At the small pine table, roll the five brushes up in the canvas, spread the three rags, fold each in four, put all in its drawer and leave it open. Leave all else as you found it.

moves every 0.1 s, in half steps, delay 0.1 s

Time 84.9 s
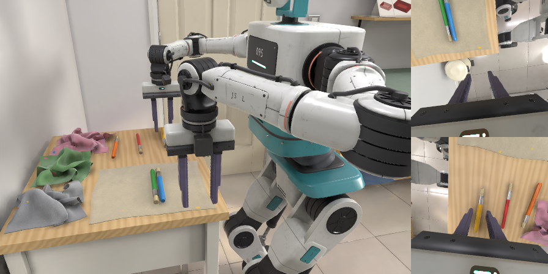C524 R461605501500600500402500479040e487540572 L495595380500600500598500522051e551533330

R499532506
R500528504
R498518503
R499510502
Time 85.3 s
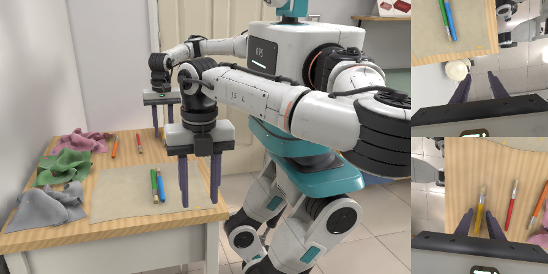C524 R460611503500600500402500479040e488542573 L495595380500600500598500522051e551533330

hold
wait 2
R500500500500500500474
hold
hold
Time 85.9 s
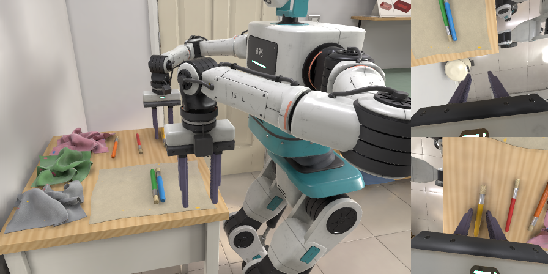C524 R460613503500600500402500479040e488542573 L495595380500600500598500522051e551533330

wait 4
R500500500500500500497
hold
hold
R500490496
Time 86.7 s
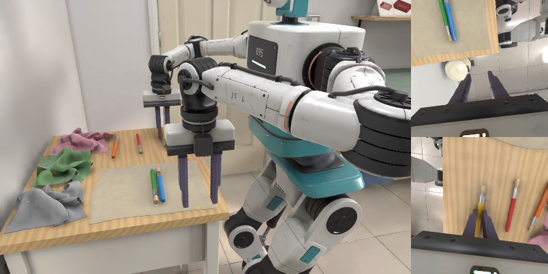C524 R460613503500600500402500479016e489542573 L495595380500600500598500522051e551533330

R501480494
R502472489499500502500
R502468485498500503500
R504470481
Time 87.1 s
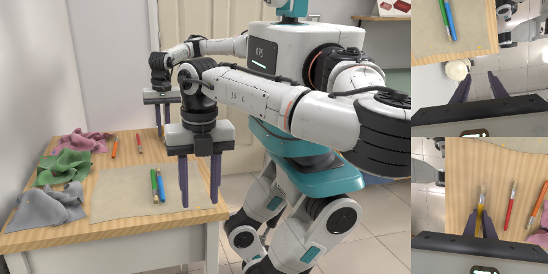C524 R460609502499600500402499479016e488541572 L495595380500600500598500522051e551533330

R505478477500500504500
R505488468499500506500
R509496459498500508500
R511500443498500511500
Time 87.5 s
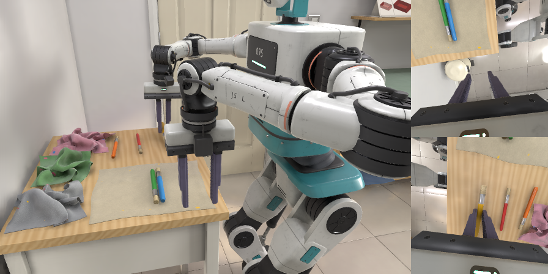C524 R461605498496600499402496479016e485540569 L495595380500600500598500522051e551533330

R511500427497500512500e465498446
R513500412496500514500
R515500402495500516500
R517500395497500517500
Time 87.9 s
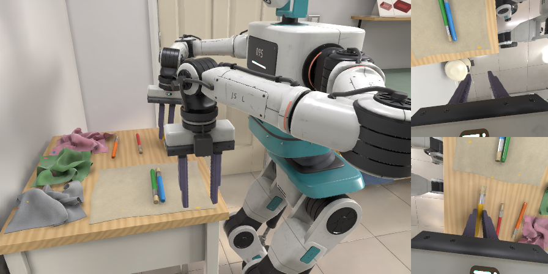C524 R464604481486599497403486479016e478540558 L495595380500600500598500522051e551533330

R517500391497500517500
R517500391494498517500
R516502393494498517500
R514502396495500516500
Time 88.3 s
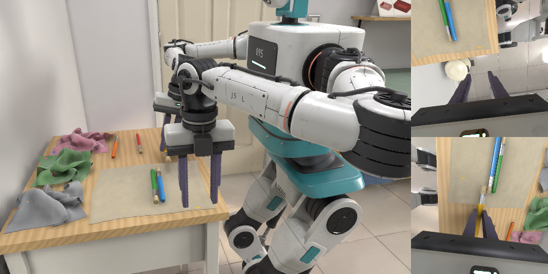C524 R468605457474596494406473479016e471542535 L495595380500600500598500522051e551533330

R514502403495500516500
R511500416496498514500
R509500428497498512500
R504502447498500508500
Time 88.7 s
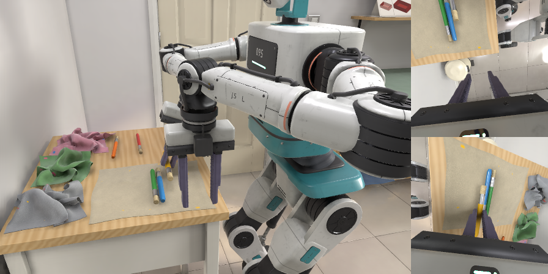C524 R471605436463593492410462480016e471543512 L495595380500600500598500522051e551533330

R502502462497500505500
R500508477
R498514487
R496518491
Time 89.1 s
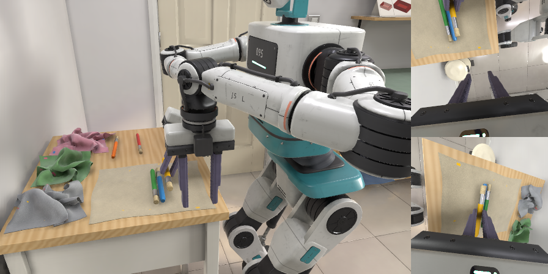C524 R472606427459591491412458480016e472543503 L495595380500600500598500522051e551533330

R497522493
R499520495
R499514497
hold
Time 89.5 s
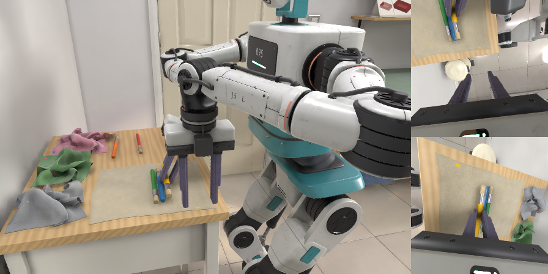C524 R471610425459591491411458480016e473546502 L495595380500600500598500522051e551533330

R500502500
hold
hold
R500500500500500500508
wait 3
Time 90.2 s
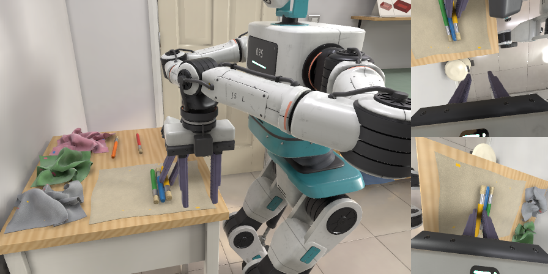C524 R471611425459591491411458480016e473546502 L495595380500600500598500522051e551533330

hold
hold
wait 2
R503486502
R508472507
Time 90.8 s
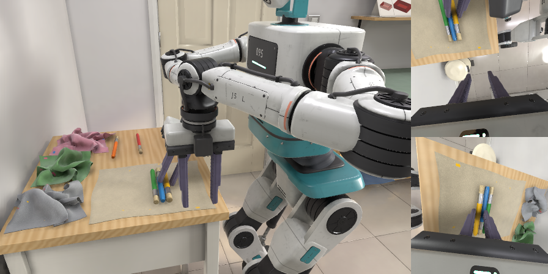C524 R471611425459591491411458480024e473546502 L495595380500600500598500522051e551533330

R508466514
R507470519
R496482526501500498500
R488494535503500495505
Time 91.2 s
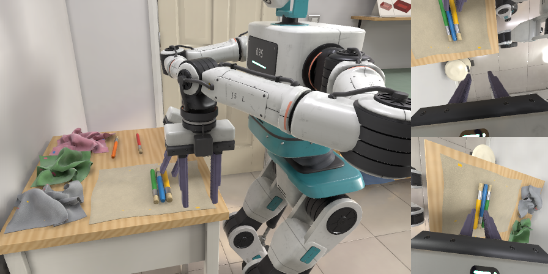C524 R473605428459591490412458480024e472543504 L495595380500600500598500522051e551533330

R478500548502500492500
R468500560503498488504
R460500574504498486500
R455502582506498483506
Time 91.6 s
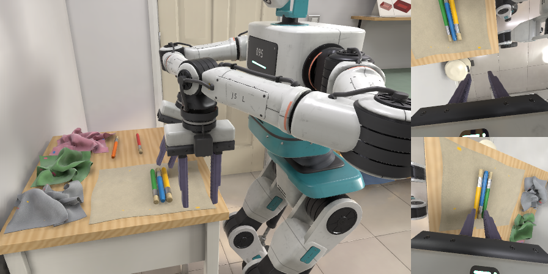C524 R468604438464593492409463479024e470542516 L495595380500600500598500522051e551533330

R452502588505498480500
R450500591505498480504
R449500595505498480500
R449502593505496480500
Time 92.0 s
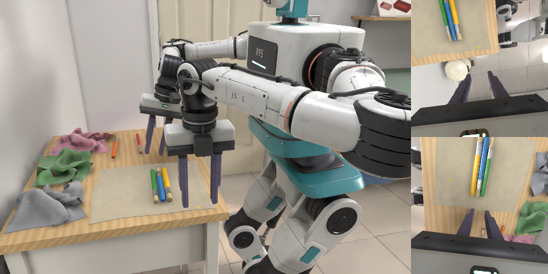C524 R457604457478597495406477476032e471541536 L495595380500600500598500522051e551533330

R451502589506496483500
R454502584506498483504
R460500574505500484500
R466500564503498488500
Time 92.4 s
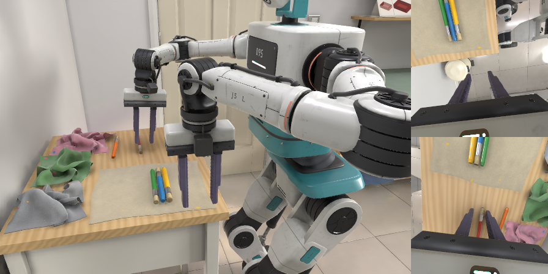C524 R446604477492600498404492473036e475540550 L495595380500600500598500522051e551533330

R475500548502498492500
R483504536503500495500
R491512523
R496520514
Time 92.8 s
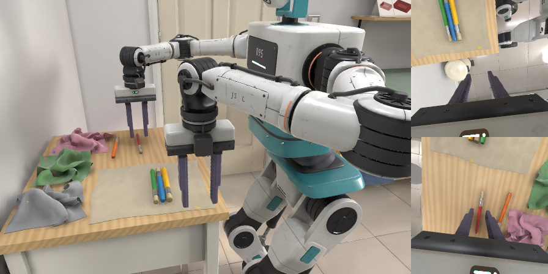C524 R441604488500600499404500472036e477540555 L495595380500600500598500522051e551533330

R497528510
R498534508
R499532506
R500524504
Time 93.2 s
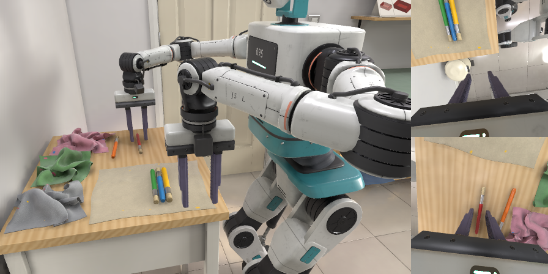C524 R440610491500600500404500473036e477542556 L495595380500600500598500522051e551533330

hold
R500504500
hold
hold
R500500500500500500474
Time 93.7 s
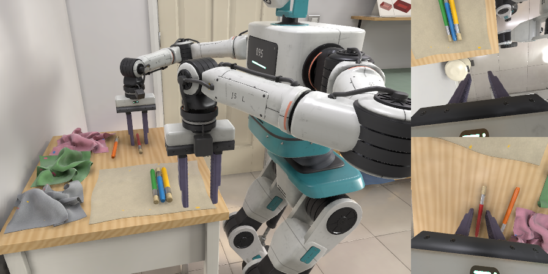C524 R440614491500600500404500473036e478543556 L495595380500600500598500522051e551533330

hold
hold
hold
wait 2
R502490497500500500497
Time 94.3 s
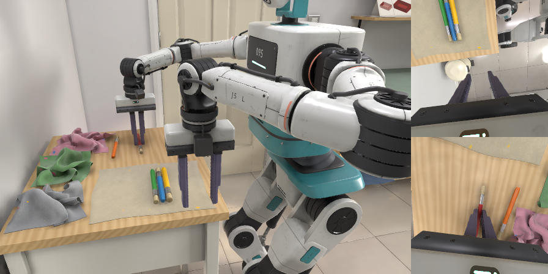C524 R440614491500600500404500473012e478543556 L495595380500600500598500522051e551533330

R501480494
R505470489
R507464485
R509468482
